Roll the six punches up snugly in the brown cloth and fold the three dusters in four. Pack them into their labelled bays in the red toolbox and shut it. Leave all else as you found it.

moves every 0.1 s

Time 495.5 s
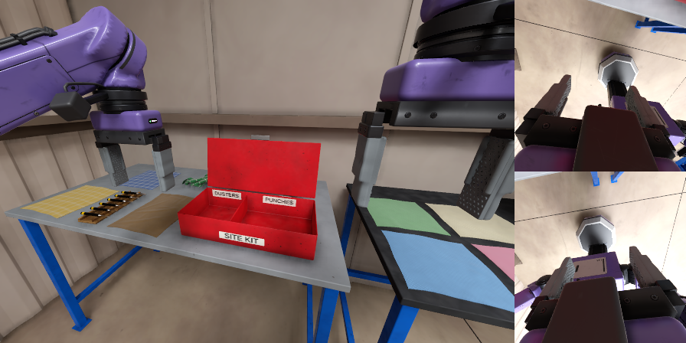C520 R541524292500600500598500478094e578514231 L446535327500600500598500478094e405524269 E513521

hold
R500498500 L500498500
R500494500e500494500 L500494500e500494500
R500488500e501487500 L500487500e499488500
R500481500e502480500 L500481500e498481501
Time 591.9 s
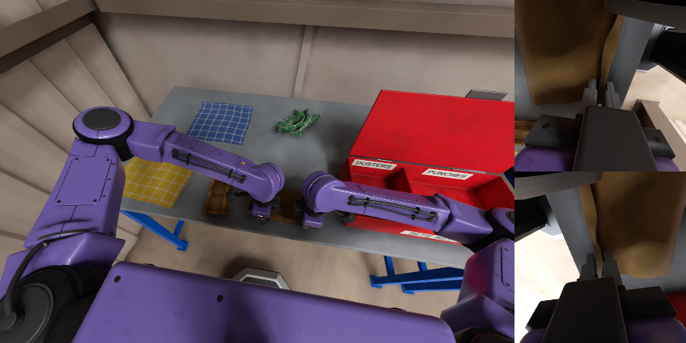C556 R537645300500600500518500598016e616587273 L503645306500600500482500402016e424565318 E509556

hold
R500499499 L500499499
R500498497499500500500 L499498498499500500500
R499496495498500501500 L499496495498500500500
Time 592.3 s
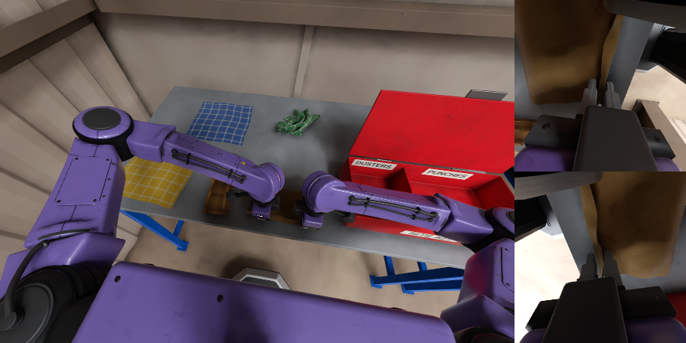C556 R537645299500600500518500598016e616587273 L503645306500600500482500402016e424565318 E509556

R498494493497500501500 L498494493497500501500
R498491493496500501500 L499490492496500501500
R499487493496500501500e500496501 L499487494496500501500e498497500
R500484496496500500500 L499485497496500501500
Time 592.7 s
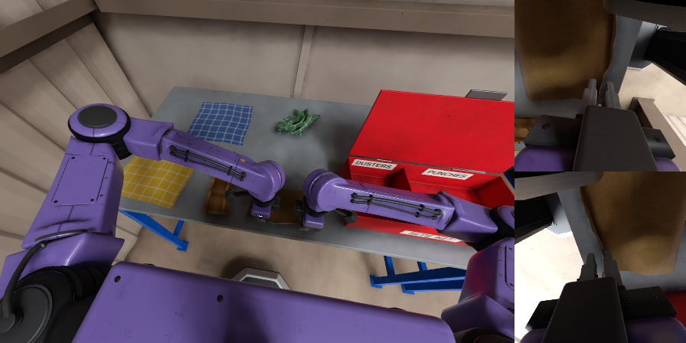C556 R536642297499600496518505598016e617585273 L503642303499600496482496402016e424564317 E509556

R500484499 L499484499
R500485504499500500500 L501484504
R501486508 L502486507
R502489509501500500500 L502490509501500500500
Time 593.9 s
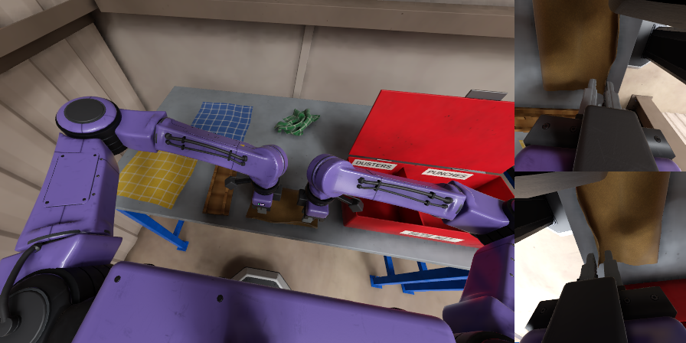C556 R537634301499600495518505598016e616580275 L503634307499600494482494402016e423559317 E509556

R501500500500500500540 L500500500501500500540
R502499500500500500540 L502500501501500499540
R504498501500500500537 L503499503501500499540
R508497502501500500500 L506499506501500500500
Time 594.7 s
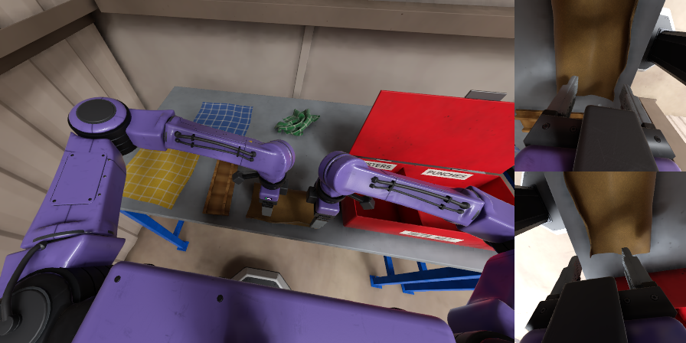C556 R544632303500600498518502598070e620580270 L509634313500600498482498402073e427560318 E509556

R526494511502500500500 L519500519503500499500
R526495512 L519501518
R525495513501500499500 L518503517
R524496513e507500488 L516507516e515511503
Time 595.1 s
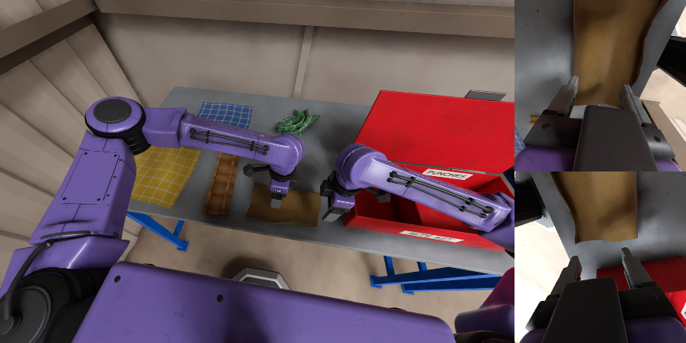C556 R554630307500600500518500598070e624578263 L516634320500600500482500402073e433561319 E509556

R522497514 L514510515
R518498513 L511511512
R514499511 L508510510
R510499508 L506508507
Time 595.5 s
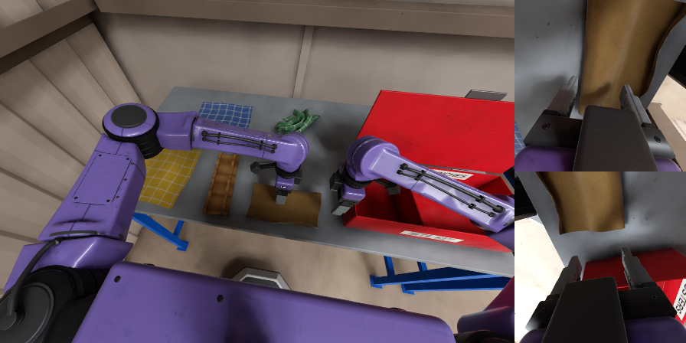C556 R560629312500600500518500598070e626578260 L520638324500600500482500402073e438565319 E509556

R506499505 L504505504
hold
hold
L500500500
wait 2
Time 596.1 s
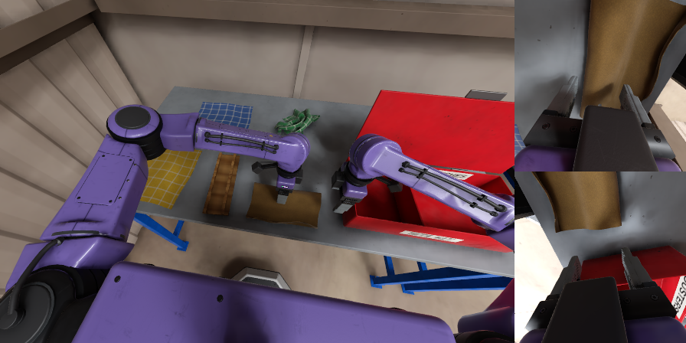C556 R561629313500600500518500598070e626578260 L521639325500600500482500402073e439565319 E509556

L500501500500500500506
L499502500
L499504500
L499506499
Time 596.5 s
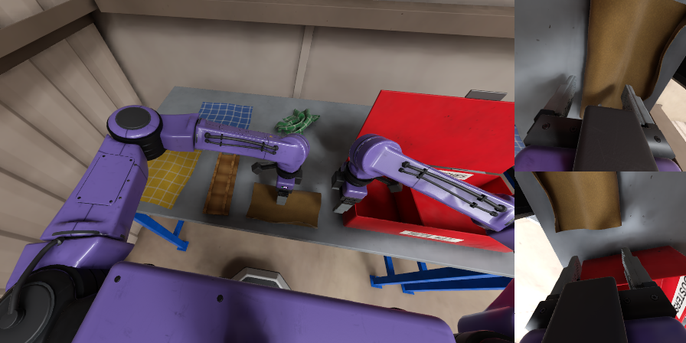C556 R561629313500600500518500598070e626578260 L520640325500600500482500402079e439566319 E509556

L500509499
L500511498
L500512498
L500511498
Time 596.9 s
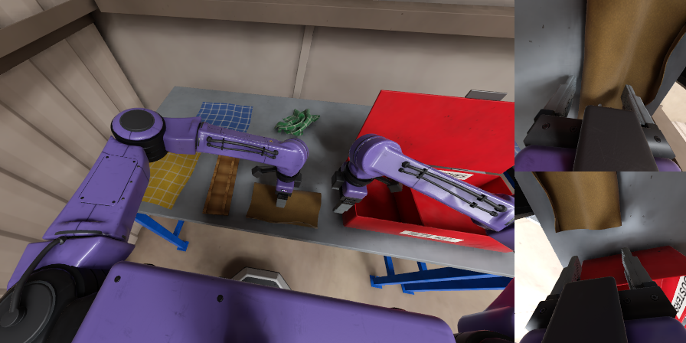C556 R561629313500600500518500598070e626578260 L520644324500600500482500402079e439567319 E509556

L499510499
L499508499
L499505500
L500503500e500506501
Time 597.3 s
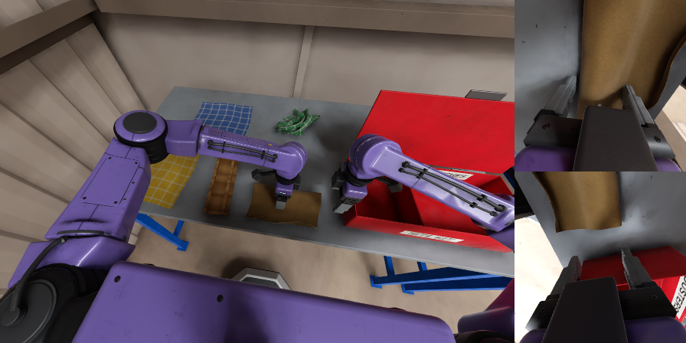C556 R561629313500600500518500598070e626578260 L520647324500600500482500402079e440569319 E509556

hold
hold
hold
L500500500500500500497
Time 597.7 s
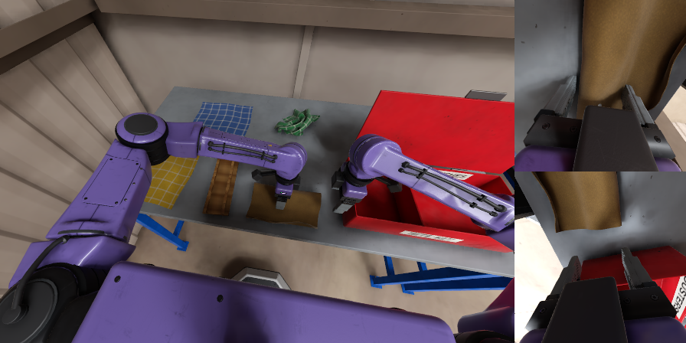C556 R561629313500600500518500598070e626578260 L520647324500600500482500402079e439570319 E509556

L500500501
L500500502500500500497
L501500503
L501500502500500500497
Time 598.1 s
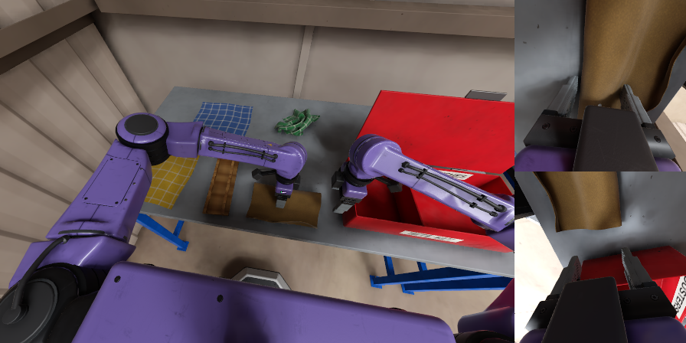C556 R561629313500600500518500598070e626578260 L521647325500600500482500402070e440570319 E509556

L500500502
L500500501500500500497
hold
L500500500500500500497
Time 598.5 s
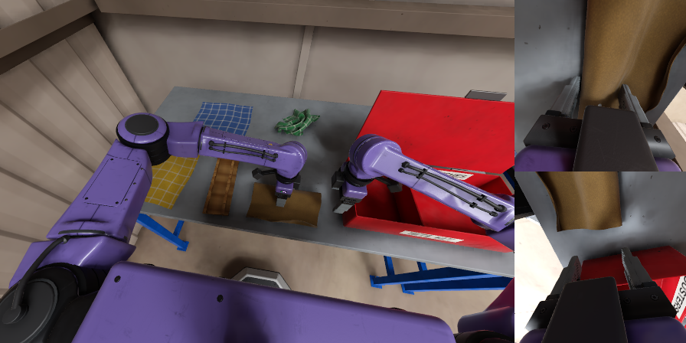C556 R561629313500600500518500598070e626578260 L521647325500600500482500402064e440570319 E509556

hold
L500499500500500500497
hold
L500500500500500500497
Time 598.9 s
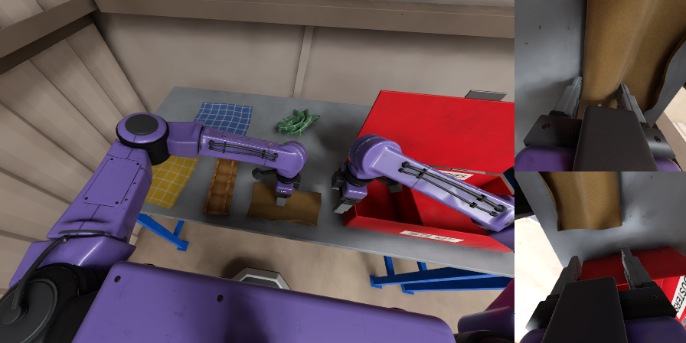C556 R561629313500600500518500598070e626578260 L521647325500600500482500402058e440570319 E509556

hold
L500500500500500500497
hold
L500500500500500500493
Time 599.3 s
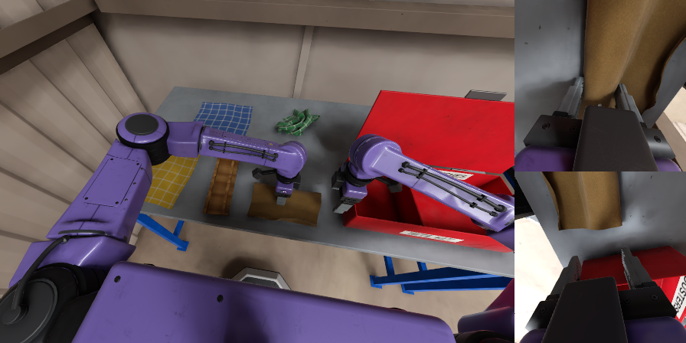C556 R561629313500600500518500598070e626578260 L521647325500600500482500402050e440570320 E509556

hold
L499500500500500500493
hold
L500501500500500500493
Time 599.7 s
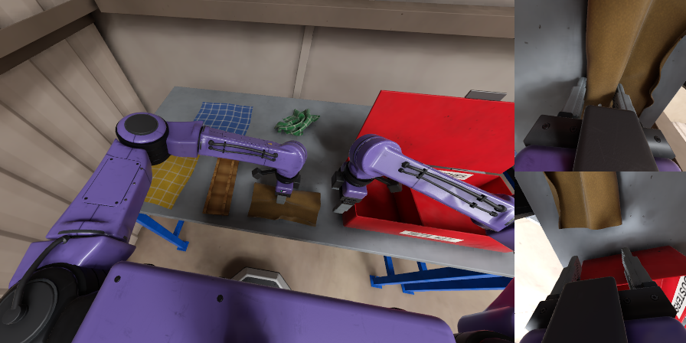C556 R561629313500600500518500598070e626578260 L521647325500600500482500402046e440570319 E509556

L500501500
L500501500500500500493
L500501500500500500504
L500501499499500500504
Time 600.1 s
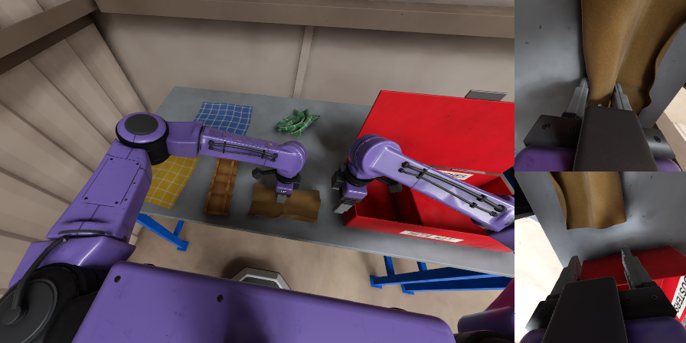C556 R561629313500600500518500598070e626578260 L521647325500600500482500402040e440570320 E509556

L500500500500500500504
L500500500500500500504
L500500500500500500504
hold
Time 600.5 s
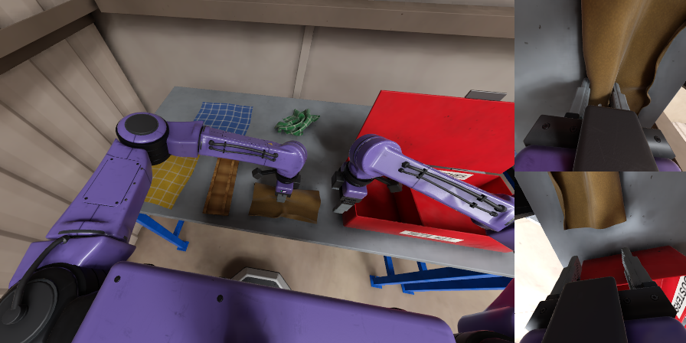C556 R561629313500600500518500598070e626578260 L521647325500600500482500402035e440570320 E509556

L500500500500500500504
L500500500500500500490
hold
L500499500500500500490
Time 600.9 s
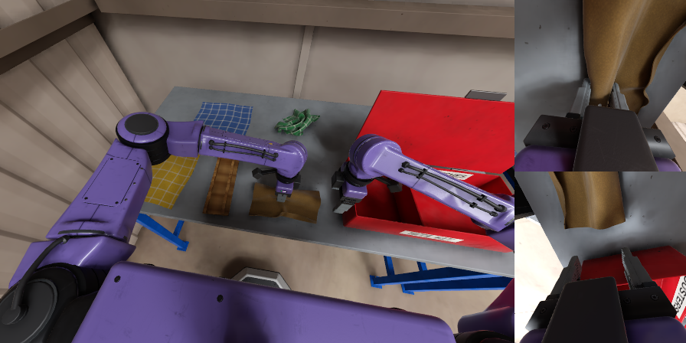C556 R561629313500600500518500598070e626578260 L521647325500600500482500402033e440570320 E509556

L500497500500500500490
L500495500500500500490
L500493501
L499492500500500500490
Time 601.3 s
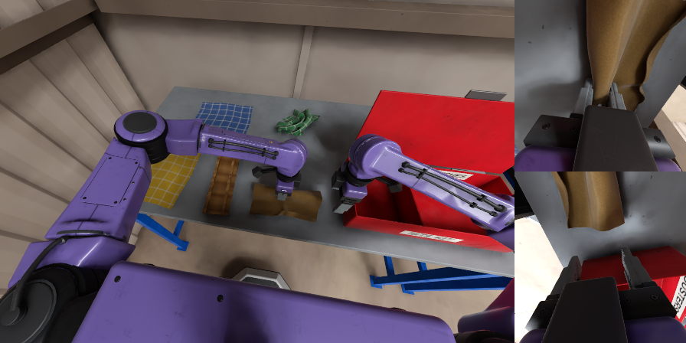C556 R561629313500600500518500598070e626578260 L521645325500600500482500402026e440569320 E509556

L500490501500500500490
L500488501500500500490
L501485501500500500490
L500484500500500500491e499495500
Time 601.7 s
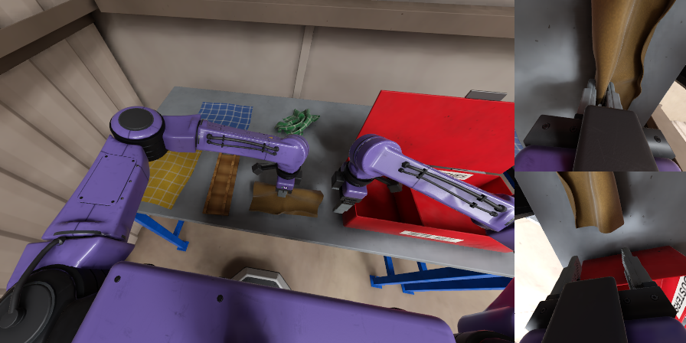C556 R561629313500600500518500598070e626578260 L521641325500600500482500402017e439566319 E509556

L501481501500500500491
L500481502500500500492
L501481503500500500492
L500479503501500500492
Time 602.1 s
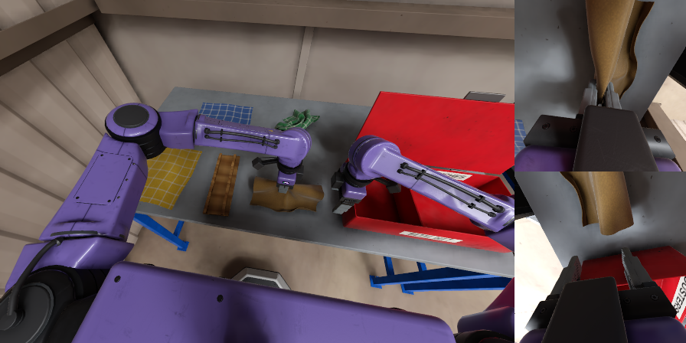C556 R561630313500600500518500598070e626578260 L521636326500600500482500402016e439564319 E509556

L501479503
L501481503
L500484503
L500487502e499498499
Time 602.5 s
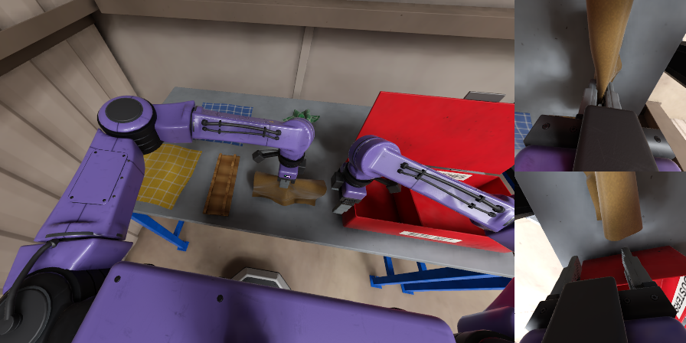C556 R561630313500600500518500598070e626578260 L521629327500600501482500402016e439560319 E509556

L500490502e499499499
hold
L500496501
hold
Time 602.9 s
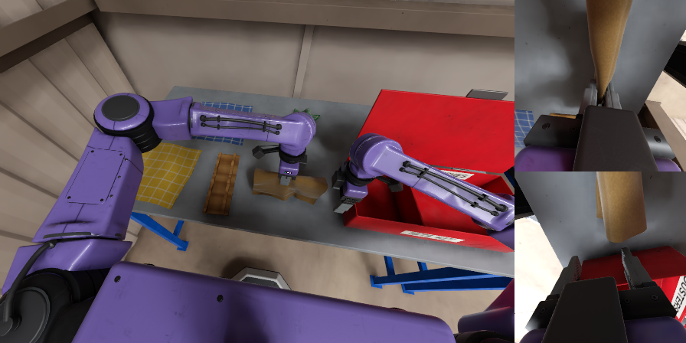C556 R561629313500600500518500598070e626577260 L521626328500600500482500402016e439559318 E509556

L500498499
hold
hold
hold
L500498498
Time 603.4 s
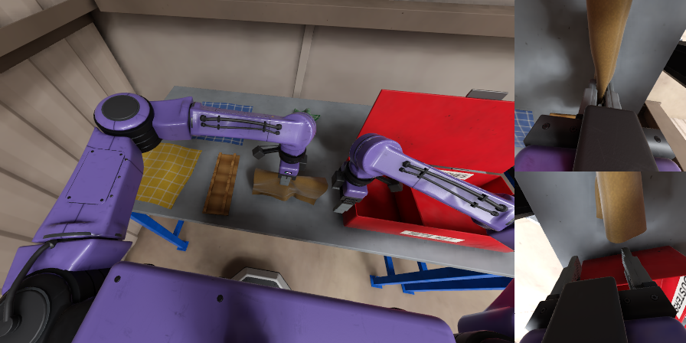C556 R561629313500600500518500598070e626577260 L521626328500600500482500402016e439559318 E509556

L499498497501500499500
L499498494503500499500
L498498492505500499500
L497499488507500499500
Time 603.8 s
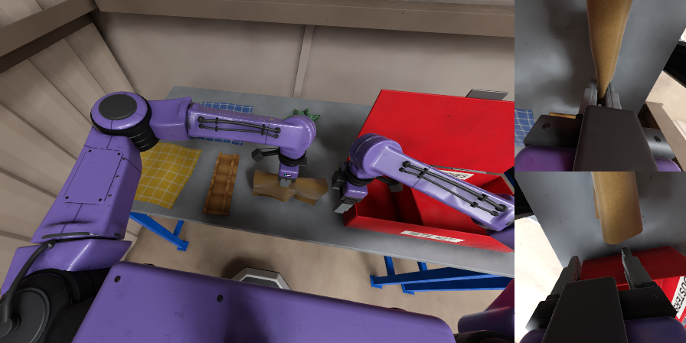C556 R561629313500600500518500598070e626578260 L521626326501600504482504402016e438558318 E509556

L497499485508500498500
L496500482508500498500
L496501481507500499500
L496504481506500499500e498499500
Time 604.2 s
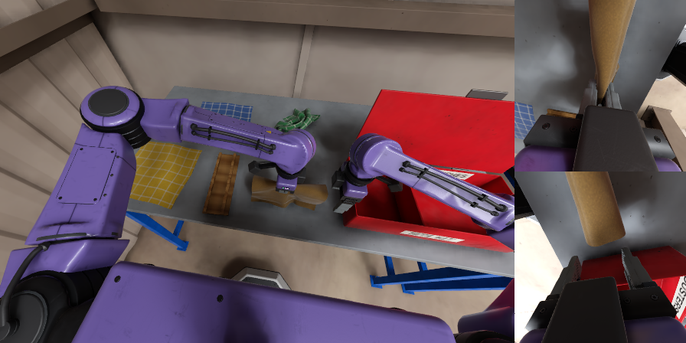C556 R561629313500600500518500598070e626578260 L520627320503599514482514403016e436555318 E509556

L497505482505500499500
L497507483504500499500
L497509484503500500500
L497510484
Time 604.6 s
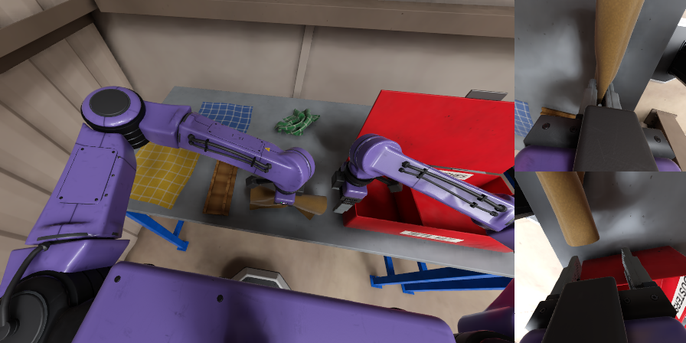C556 R561629313500600500518500598070e626578260 L519630315504598519482519403016e437555318 E509556

L497511485499501500500
L497512486495500500500
L497512488492500501500
L498510490492500502500
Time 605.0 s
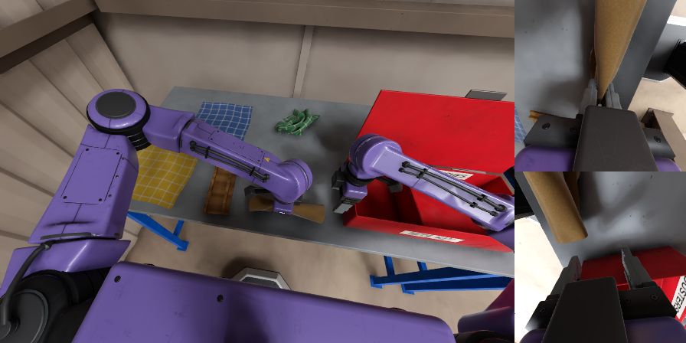C556 R561629313500600500518500598070e626578260 L518635309503599515482515403016e437557318 E509556

L499507493493500501500
L500504496495500501500
L499502497
hold
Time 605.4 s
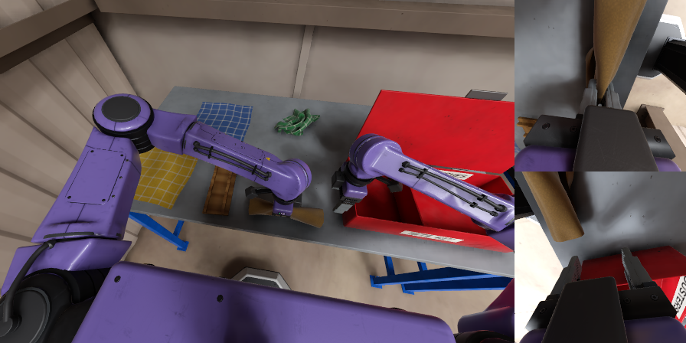C556 R561629313500600500518500598070e626578260 L517638307501600507482508402016e437559319 E509556

L499499499499500500500
hold
hold
hold
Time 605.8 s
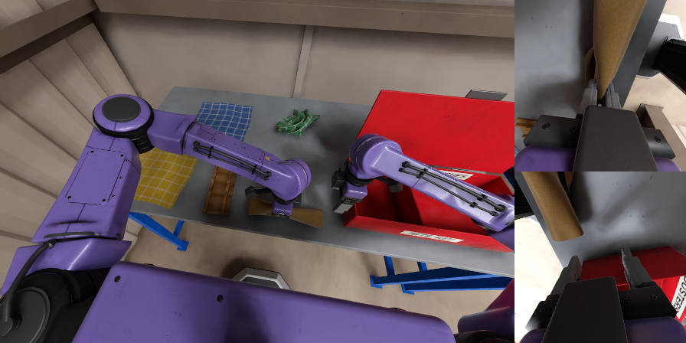C556 R561629313500600500518500598070e626578260 L517638307501600506482507402016e437560319 E509556

R500500499
R499500497 L500499499
R499500495 L500500498
R499500493 L500501496499500500500e499506501
R498500491 L499501496498500500500e498507501
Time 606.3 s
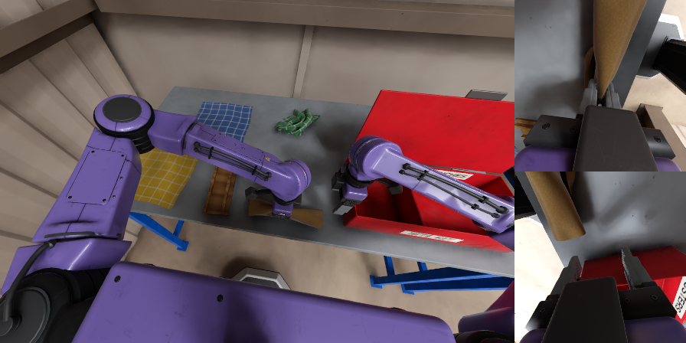C556 R561629311500600500518500598070e627578259 L517639306501600506482506402016e437560319 E509556

R498500488 L499502496496500501500e498507501
R497500487 L499502497495500501500e501503500
R498499487 L499502497494500501500
R498499487 L500502498493500501500
